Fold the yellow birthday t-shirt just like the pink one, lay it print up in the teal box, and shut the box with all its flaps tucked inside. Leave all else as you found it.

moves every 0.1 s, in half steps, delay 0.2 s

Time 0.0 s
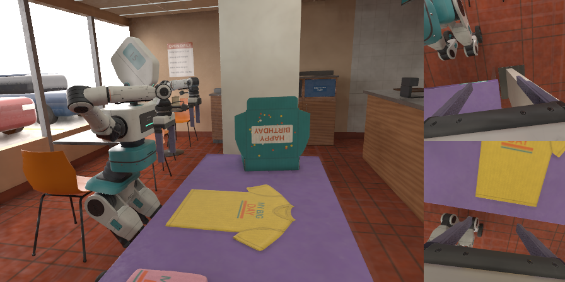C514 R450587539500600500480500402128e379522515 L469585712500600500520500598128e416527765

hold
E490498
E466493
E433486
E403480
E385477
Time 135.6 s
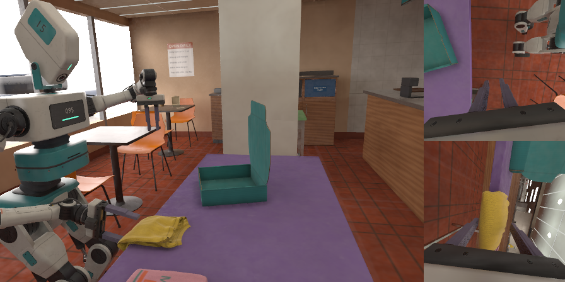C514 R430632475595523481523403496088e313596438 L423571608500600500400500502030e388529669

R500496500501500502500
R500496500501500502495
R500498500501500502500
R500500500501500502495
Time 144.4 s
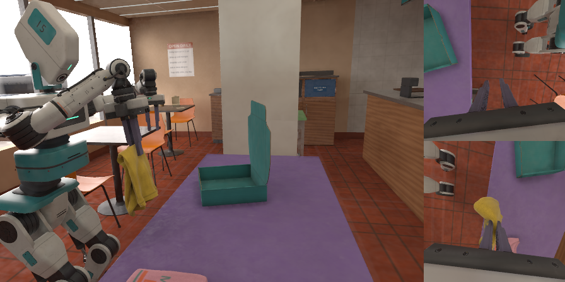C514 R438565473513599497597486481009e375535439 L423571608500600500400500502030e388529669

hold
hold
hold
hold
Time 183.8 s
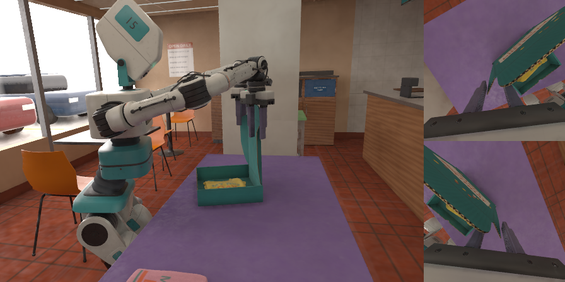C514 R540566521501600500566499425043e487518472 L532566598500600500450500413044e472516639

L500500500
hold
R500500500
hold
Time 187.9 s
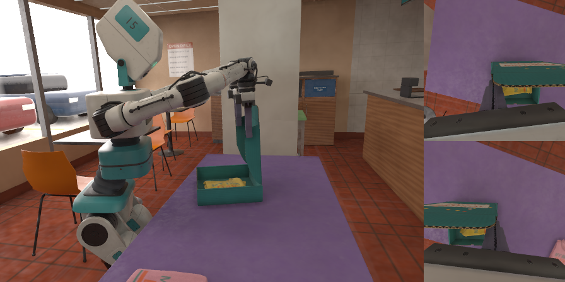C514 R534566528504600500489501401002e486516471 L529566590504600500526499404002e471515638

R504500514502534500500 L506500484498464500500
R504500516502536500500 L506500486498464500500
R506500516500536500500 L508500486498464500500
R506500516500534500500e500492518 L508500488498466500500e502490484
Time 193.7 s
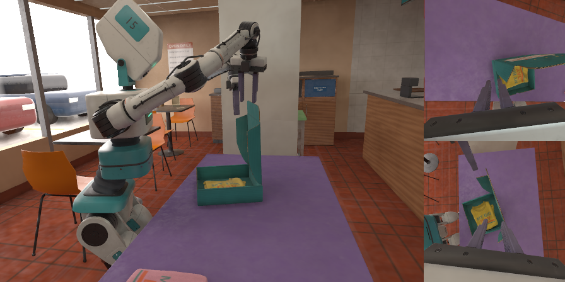C514 R535533545501596528593509463039e483505485 L528556608501598479507479402018e463516653

R512496532506474490500 L500518502496500500497
R514498532506472490500 L500518500
R515498534506472490500 L500520502496500500500
R515496534508474490500 L500520500
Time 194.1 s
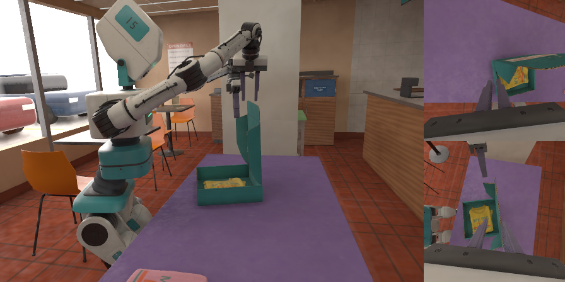C514 R538532551501595532599504485039e483505492 L528560609501597477507477403013e463519655

R514496532506476492500 L500520500498500498500
R508500520504484494500 L500512500
L500504500498500500500
hold
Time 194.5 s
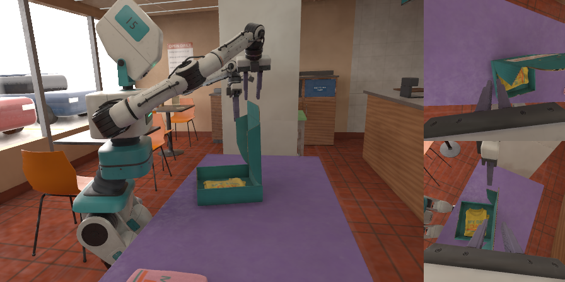C514 R541532559500593537600497507039e481504505 L528565609502597475507475404013e462521657

hold
R504512488 L500500502
R508528476500502502495
R506534484500502502500
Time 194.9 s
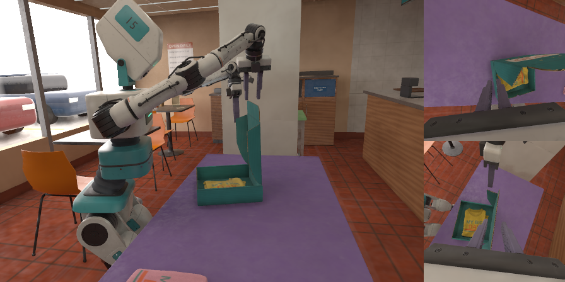C514 R541532559500593538600496508039e483505501 L528565609502597474507474404013e462522657

R500534506500500500494
R498532516500500500494
R500532514500500500494
R500526510500500500494
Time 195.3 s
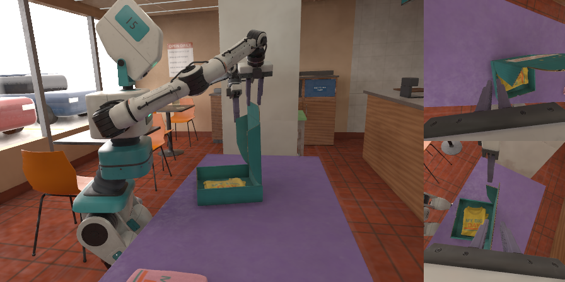C514 R542538557500593538600497507033e485509495 L528565609502597474507474404013e462522657

R500522508500500500494e502506492
R500514506500500500494
R500506502500500500494
R500502502500500500494
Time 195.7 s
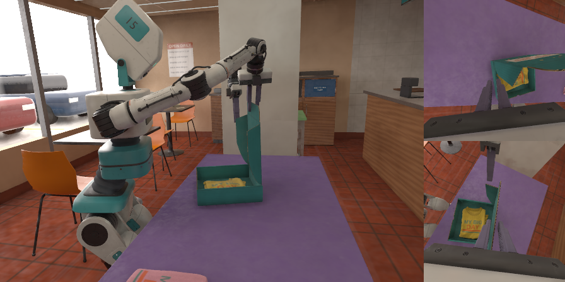C514 R542545560500593537600497507021e487512494 L528565609502597474507474404013e462522657

R500502500500500500495
R500500500500500500496
hold
R500500500500500500497
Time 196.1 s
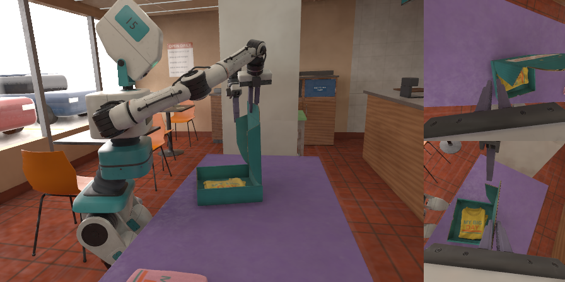C514 R542546560500593537600497507006e487513493 L528565609502597474507474404013e462522657

hold
R500500500
hold
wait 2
R500500500500500498500
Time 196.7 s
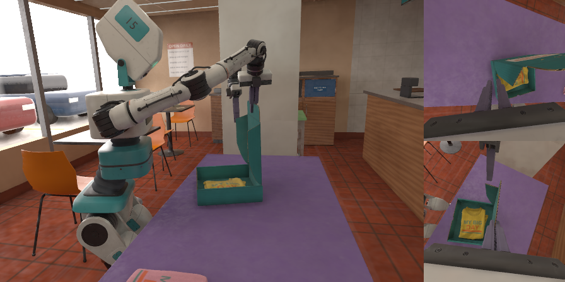C514 R542546560500593537600497507002e487513494 L528565609502597474507474404013e462522657

R500500500500500496500
R500500500500500492500
R498500500502500486500
R496502498502500480500
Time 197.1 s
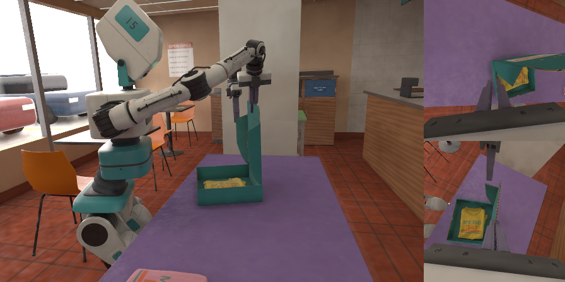C514 R542546560502593538600495507002e487513492 L528565609502597474507474404013e462522657

R496502498502500476500
R498504498502500472500
R496504500502500468500
R496506500501500464500
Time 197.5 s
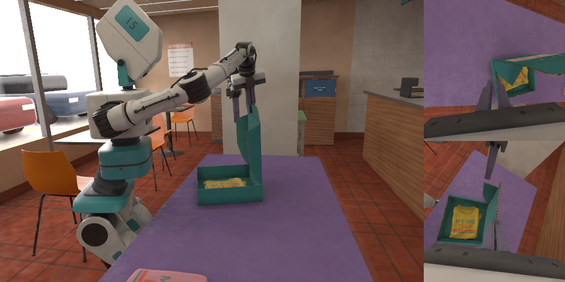C514 R541546560517591539597479507002e487514481 L528565609502597474507474404013e462522657

R498506500503498464500
R498508500503498464500e487502450
R498508500503498464500
R496508500501498466500
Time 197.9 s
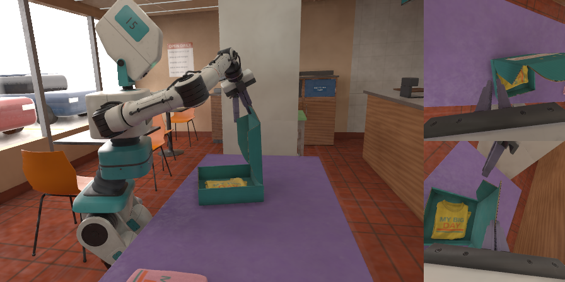C514 R540546560541582540588453506002e485515469 L528565609502597474507474404013e462522657

R498510500501498466500
R500510500501500466500
R500510500501500466500
R502510500502498468500
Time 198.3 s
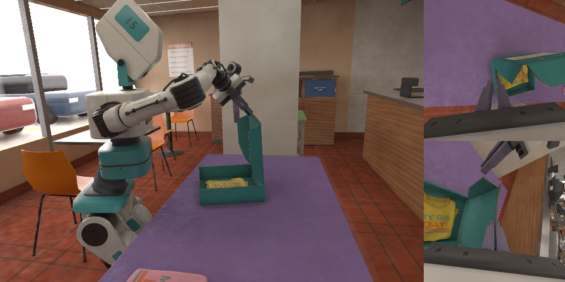C514 R538547560564565541569428504002e482517459 L528565609502597474507474404013e462522657

R500512500502498468500
R502512500501498466500
R502512500502498468500
R502512500502498470500
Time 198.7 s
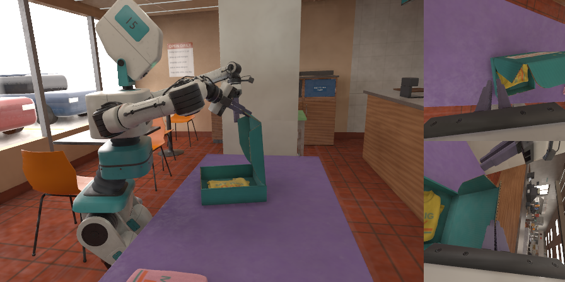C514 R538548560578547542550414503002e482520457 L528565609502597474507474404013e462522657

R502512500502498470500e504528498
R504508500500500482500e504518500
Re502506500
hold
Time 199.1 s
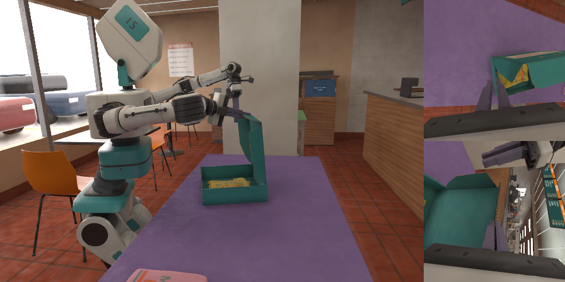C514 R537550560586525543528404502002e483527456 L528565609502597474507474404013e462522657

R504504500500500500500
L500500500
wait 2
R506508500500500494500
R508512500500500488500
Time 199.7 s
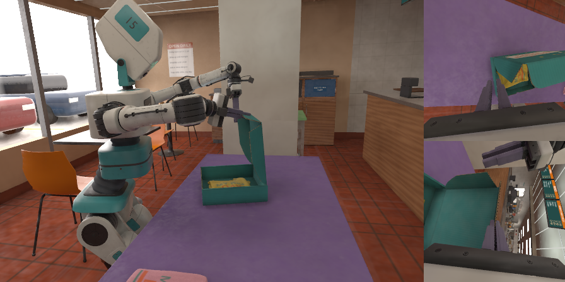C514 R537550560586525544527404502002e483528456 L528565609502597474507474404013e462522657

R508514500500500480500
R508516500502500474500
R510518500502500470500
R514518500502500470500e506538510
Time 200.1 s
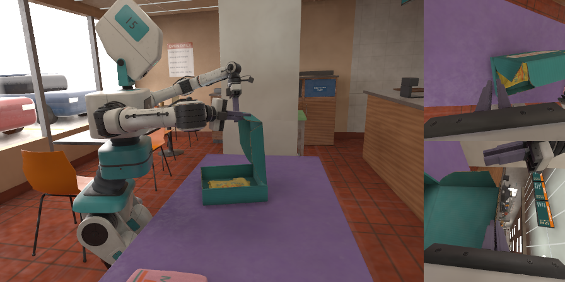C514 R538551560589509544510401500002e484535456 L528565609502597474507474404013e462522657

R516518500500500470500
R516518500500502468500
R516518500502502468500
R516518500502502470500
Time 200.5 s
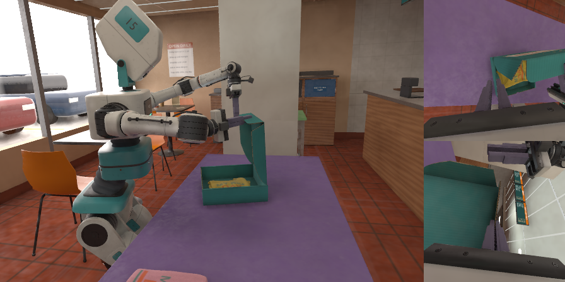C514 R540552560589487544486401498002e485542457 L528565609502597474507474404013e462522657

R516518498500502470500
R516518498500502470500e502528522
R514516498502502476500
R510514498500502484500
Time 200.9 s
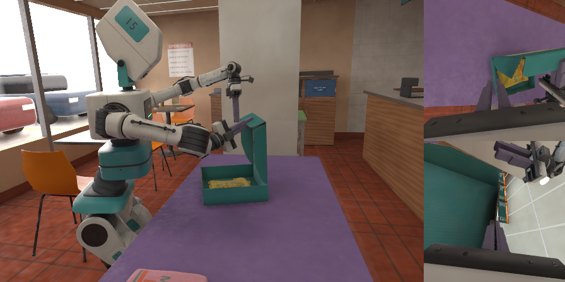C514 R542554561582462544460409496002e485551460 L528565609502597474507474404013e462522657

R506514498
hold
hold
hold
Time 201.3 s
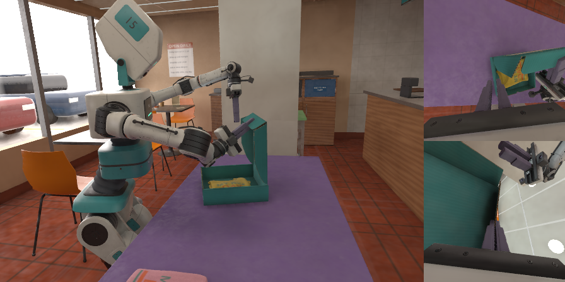C514 R543555561577453544449414496002e485555463 L528565609502597474507474404013e462521657

R506508498498504510500
R504506498498504518500
R502502498498502528500
R502500496497502534500
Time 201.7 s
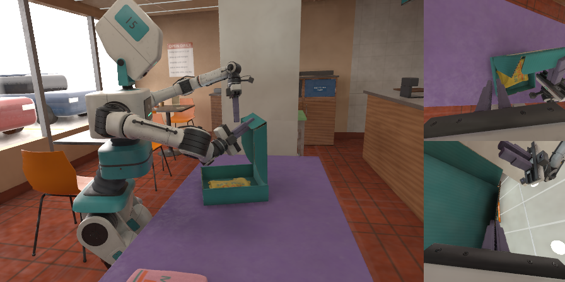C514 R543555561579456544453412496002e485554463 L528565609502597474507474404013e462522657

R500498496497502536500e500462484
R502498496499502536500
R502498498499502536500
R502498498497502534500
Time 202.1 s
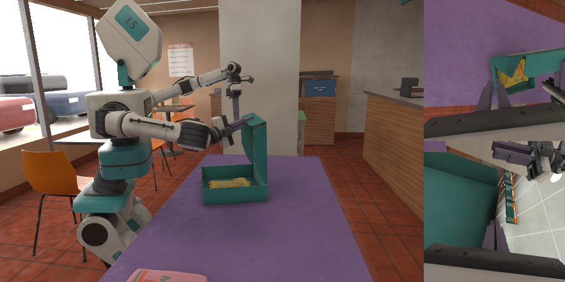C514 R542553561588482544481402498002e485545458 L528565609502597474507474404013e462522657

R502498498497502534500
R504498498497502536514e496450494 Le500498500
R504498498497500536505
R504498498497502534512
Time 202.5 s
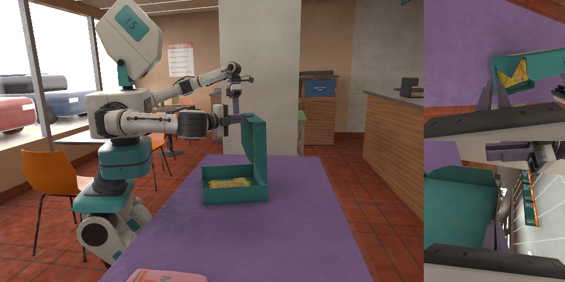C514 R541551561590505544505400500002e485539457 L528565609502597474507474404013e462522657

R504496498499502534500
R502492498499500534513
R502494498498500530500
R504494500498500522500
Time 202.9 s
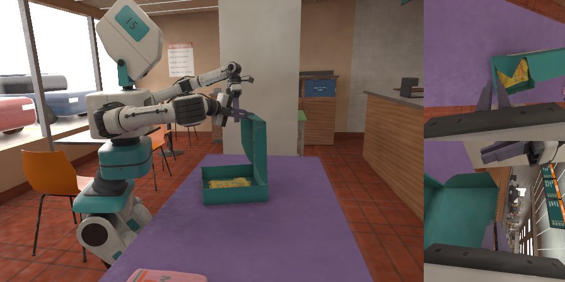C514 R541550560584533544535406503016e483526456 L528565609502597474507474404013e462521657

R500496502498500512500e498480504
hold
hold
hold
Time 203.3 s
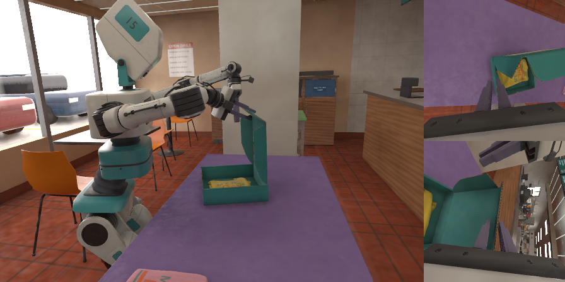C514 R541549560580542543545411503024e482522456 L528565609502597474507474404013e462521657

R494494494500500506506
R484486488500500512500
R474476484498500514500
R466472481498500514500
